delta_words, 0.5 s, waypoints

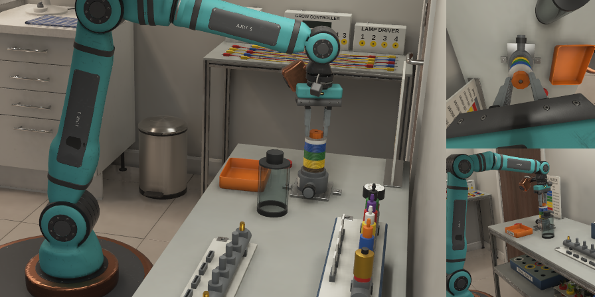R 253 602 1802, 0 100 0, -100 0 -1, 35. Camera 767, 1 34 94, 100 -2 0

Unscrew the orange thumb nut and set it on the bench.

R up 4 away 1 ccw 64 close 10
